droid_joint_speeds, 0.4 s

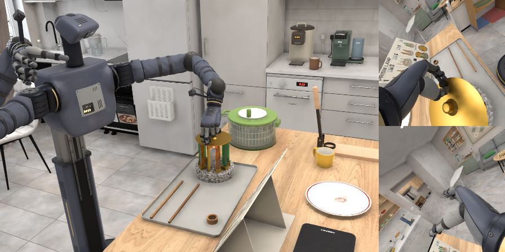R joints 86 64 -28 119 38 -95 124, 517 -380 647, 95 29 -13, 30 -95 5, 96, tips 15 -12 123, 21 106 124, 4 106 125, -13 107 122, -28 104 102. L joints 97 57 -102 94 117 -54 -43, 546 225 189, 0 0 -100, -35 94 0, 18, tips 16 -29 124, 23 -61 125, 7 -62 125, -10 -42 56, -22 -42 51. Torso joints 793. Camera 1409 -892 866, -60 70 -40, 77 63 -6

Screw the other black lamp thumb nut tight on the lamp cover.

[0.00, 0.00, 0.00, 0.00, 0.00, 0.00, 0.00, 0.00, 0.000, 0.000, 0.000, 0.000, 0.000, 0.000, 0.000, 0.000, 0.000, 0.000, 0.000, 0.000, 0.000, 0.000, 0.000, -0.25, -0.58, 0.33, -0.91, 0.37, -1.34, -1.88, 0.97, 0.000, 0.000, 0.000, 0.000, 0.000, 0.000, 0.000, 0.000, 0.000, 0.000, 0.000, 0.000, 0.000, 0.000, 0.000, 0.000]
